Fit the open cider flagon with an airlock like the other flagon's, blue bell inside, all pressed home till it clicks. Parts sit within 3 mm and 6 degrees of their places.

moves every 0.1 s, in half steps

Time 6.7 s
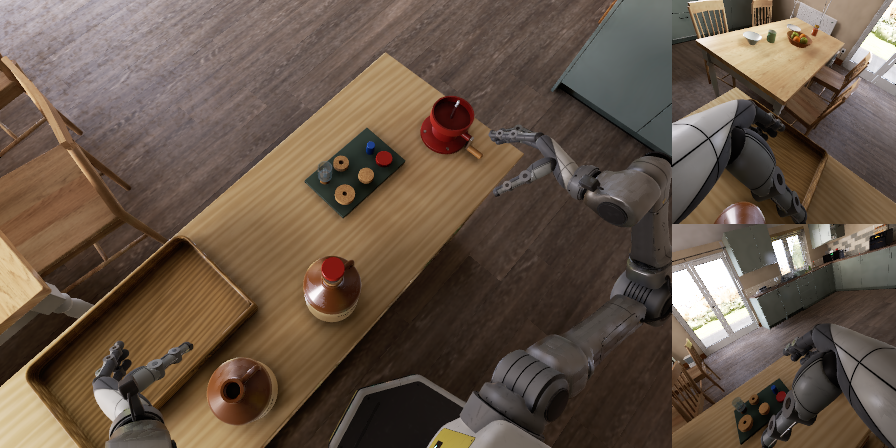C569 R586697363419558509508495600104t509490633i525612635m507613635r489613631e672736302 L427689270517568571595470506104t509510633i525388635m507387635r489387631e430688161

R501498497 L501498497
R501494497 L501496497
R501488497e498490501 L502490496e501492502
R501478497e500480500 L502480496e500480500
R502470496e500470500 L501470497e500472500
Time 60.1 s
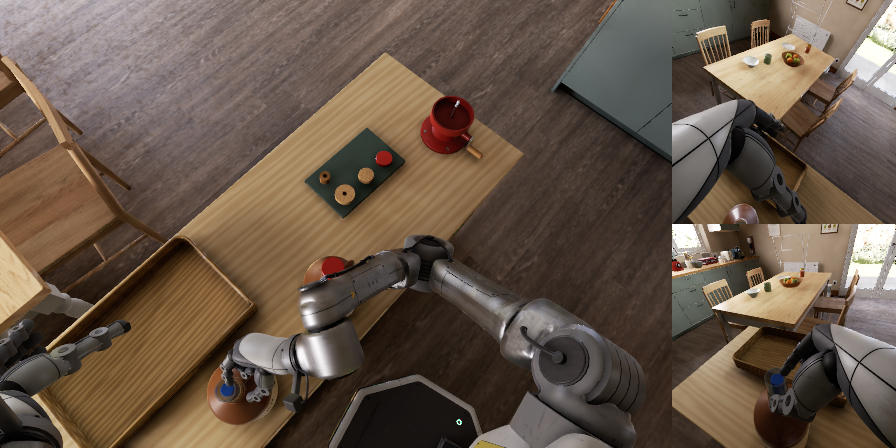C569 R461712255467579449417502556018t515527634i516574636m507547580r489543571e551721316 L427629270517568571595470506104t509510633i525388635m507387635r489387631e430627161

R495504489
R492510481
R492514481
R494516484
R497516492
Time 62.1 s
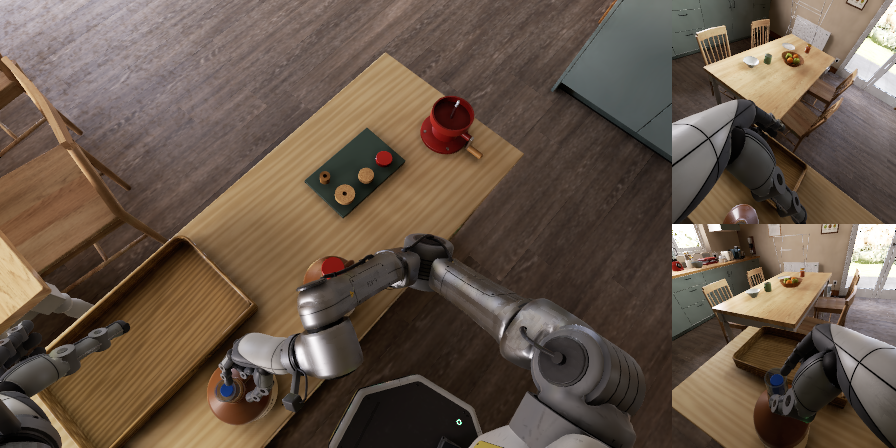C569 R461712256467579449417502556019t515526634i516575635m507547580r489543571e552721317 L427629269517568571595469506104t509510633i525388635m507387635r489387631e430627161

R525518565500508500500t498491500i500509500e562506524
R526520586500514500500t498490500i500511500e573500530
R524522597500516500500i500507500e576496531
R522522601499516498500e574492528
R519520603499516498500e568488526
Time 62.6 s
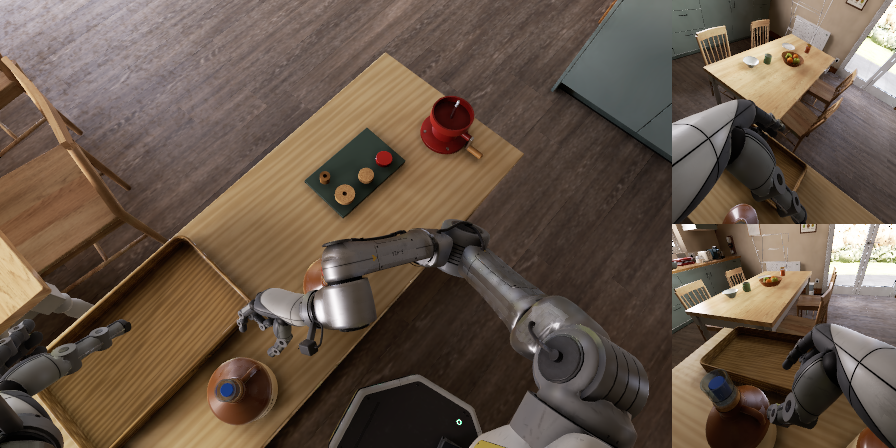C569 R467718280462579453424502565036t513515634i516587635m506547580r489543571e572721325 L427629270517568571595470506104t509510633i525388635m507387635r489387631e430628161

R519518603502516499500e563486523
R520518602502516499500e558486519
R520518602502518499500e554486517
R522518601502518499500e552486513
R525518599500516500500e550486510
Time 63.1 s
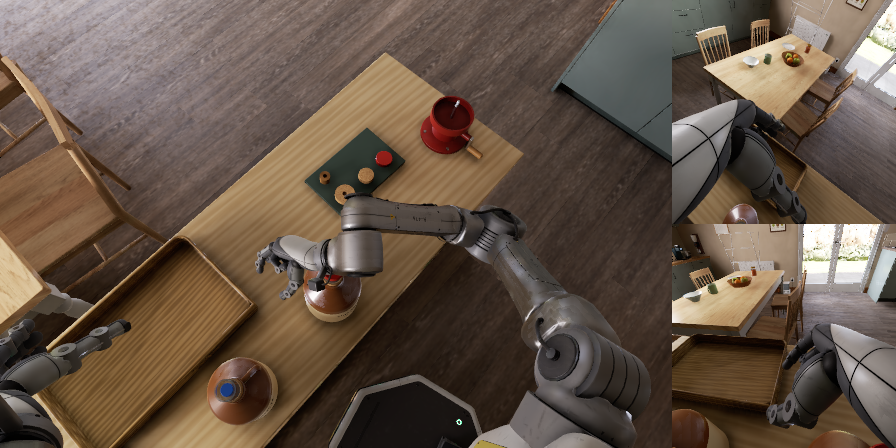C569 R472724310456580460436503576037t513514634i516587635m506547580r489543571e589717330 L427629270517568571595470506104t509510633i525388635m507387635r489387631e430628161

R528520599500516500500e549486508
R532520599502516499500e543486507
R536520596502518499500e541486504
R539520594502518499500e540488502
R541522593502516499500e539488500
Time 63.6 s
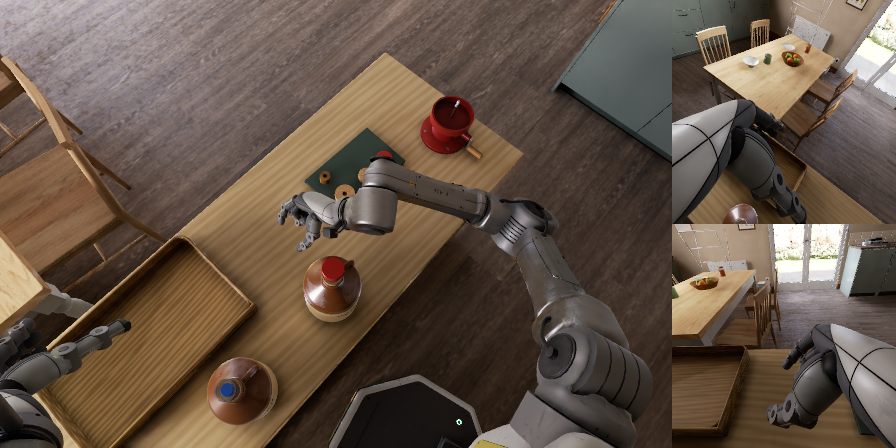C569 R480730338451581467448504585037t513514634i516587635m506547580r489543571e603712332 L427629270517568571595470506104t509510633i525388635m507387635r489387631e430628161

R545524593501516497500e536488500
R550524589501518497500e535490498
R552526585502518499500e534492497
R556528583502516499500e533492495
R559528581502516499500e533492495
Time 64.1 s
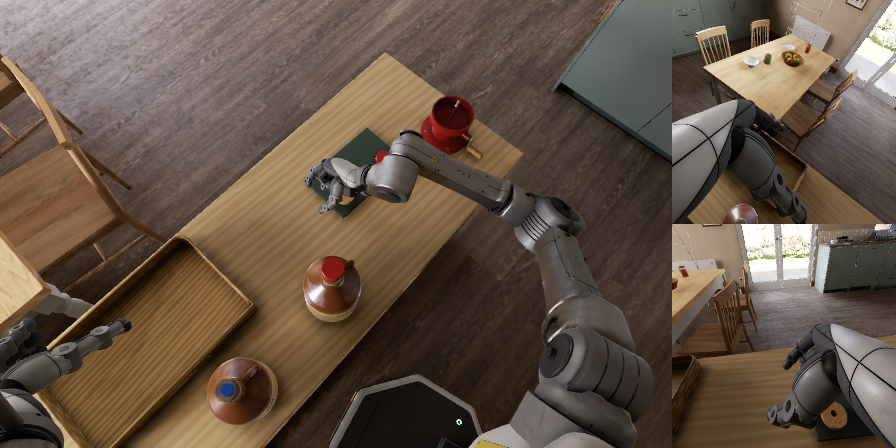C569 R494737364448582474462505592037t513514634i516587635m506547580r489543571e614709332 L428629270517568571595470506104t509510633i525388635m507387635r489387631e430628161

R562528579502518499500e530492494
R565530575502518499500e528494491
R568532573502516499500e525496491
R570534569502516499500e523498492
R572536568502518499500e522500490
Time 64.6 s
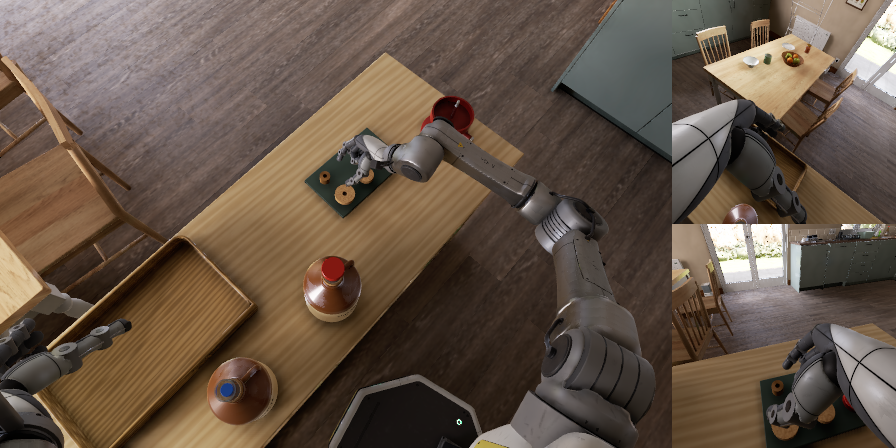C569 R512747386446582483476505597037t513514634i516587635m506547580r489543571e623707329 L428629270517568571595470506104t509510633i525388635m507387635r489387631e430628161

R574538564501518497500e519500489
R576542560501516497500e517502489
R577544557502516499500
R578550551502518499500
R574552546502518499500
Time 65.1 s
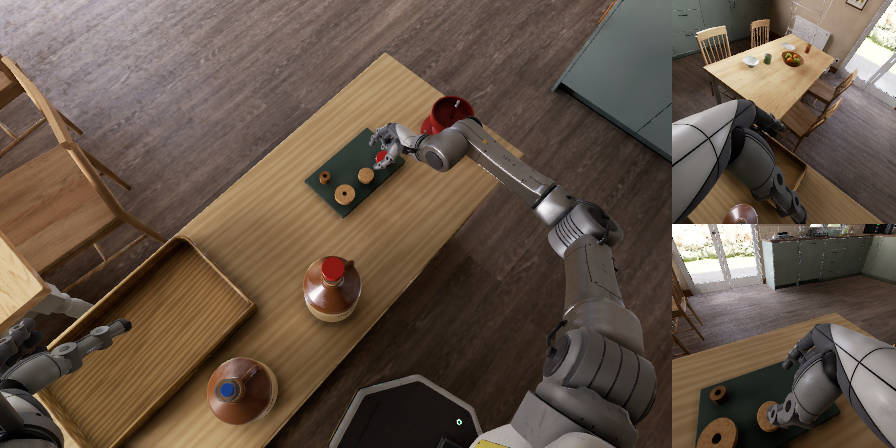C569 R533759403445583492492505600037t513514634i516587635m506547580r489543571e629707326 L428629270517568571595470506104t509510633i525388635m507387635r489387631e430628161

R566560540502516499500
R552562535502514499500e485526488
R529554522502510499500
R507542507502506499500
R498520501
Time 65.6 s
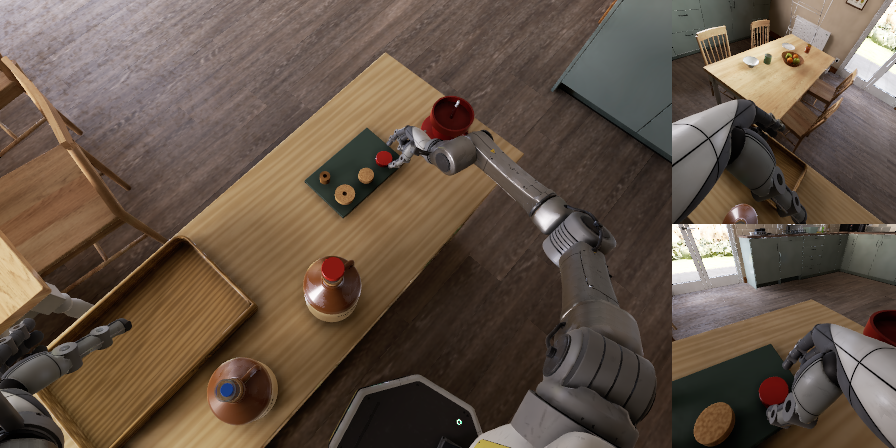C569 R544775412445583498503504600037t513514634i516587635m506547580r489543571e627712323 L428629270517568571595470506104t509510633i525388635m507387635r489387631e430628161

hold
hold
hold
hold
hold
hold
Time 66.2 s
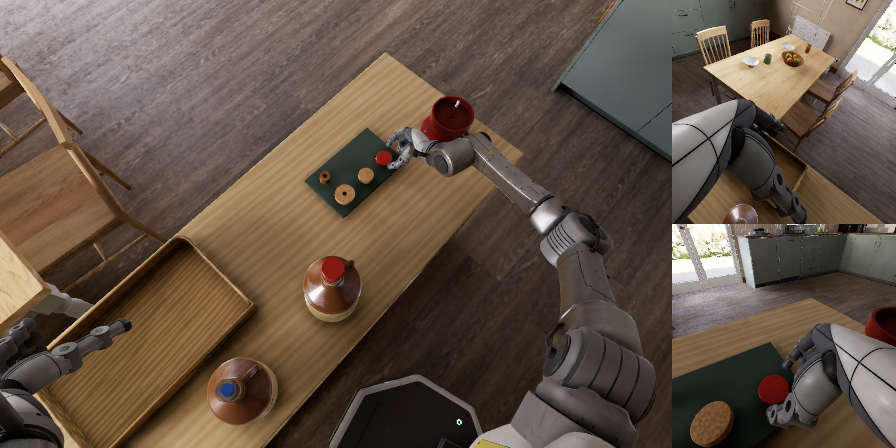C569 R544776412445583498503504600037t513514634i516587635m506547580r489543571e626712323 L428629270517568571595470506104t509510633i525388635m507387635r489387631e430628161

R498496497
hold
hold
hold
R496504498499502498500
R492512498
